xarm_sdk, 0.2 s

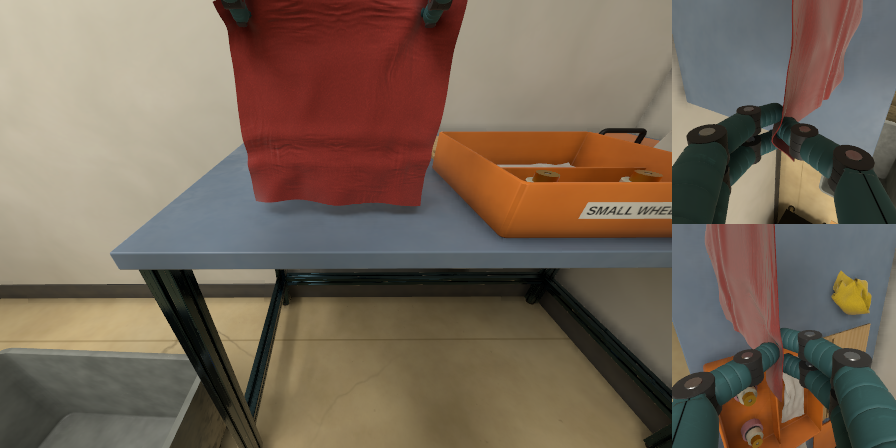R 541 -100 256, 49 1 -87, 87 1 49, 0, tips 0 -12 144, 12 1 146, -12 2 147. L 538 101 254, 49 1 -87, -87 0 -49, 0, tips 0 2 146, 12 -8 148, -12 -7 146. Base. Head 0 32. Camera 198 0 199, 85 0 -53, 0 -100 0
right.set_servo_cartesian([541.4, -100.5, 256.3, 150.6, 0.0, 90.7])
right.set_gripper_position(0)
right.move_thumb(0.0, -12.1, 143.7)
right.move_index(11.5, 1.2, 146.4)
right.move_middle(-11.5, 1.8, 146.6)
left.set_servo_cartesian([538.2, 100.7, 254.5, -150.8, 0.4, -89.7])
left.set_gripper_position(0)
left.move_thumb(0.0, 2.2, 145.6)
left.move_index(11.5, -8.0, 147.8)
left.move_middle(-11.5, -7.1, 146.2)
base.move(0.0, 0.0, 0.0)
head.move(-0.1, 32.1)

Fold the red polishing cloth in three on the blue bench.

right.set_servo_cartesian([542.2, -100.4, 266.9, 151.1, 0.1, 90.6])
right.move_thumb(0.0, -1.9, 138.7)
right.move_index(11.5, -10.3, 140.5)
right.move_middle(-11.5, -9.5, 140.8)
left.set_servo_cartesian([539.0, 101.0, 265.8, -151.6, 0.3, -89.6])
left.move_thumb(0.0, -12.9, 137.2)
left.move_index(11.5, 7.7, 140.7)
left.move_middle(-11.5, 3.9, 141.4)
base.move(0.2, 0.0, 0.0)
head.move(0.1, 32.1)
